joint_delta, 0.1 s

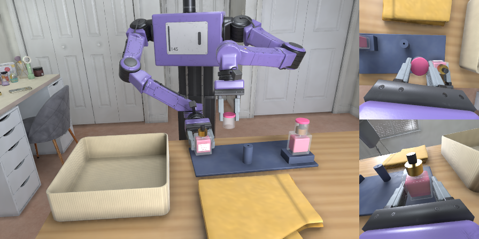R joints 63 0 69 73 -39 71 92, 571 142 39, 91 33 -25, 34 -94 0, 62. L joints 60 49 119 103 -90 -108 -89, 569 231 148, 33 6 -94, 16 -99 -1, 40. Torso joints 794. Camera 1398 271 491, -89 -23 -39, -23 97 -4

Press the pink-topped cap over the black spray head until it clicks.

R498498500494502495502490 L494476511518518523347490
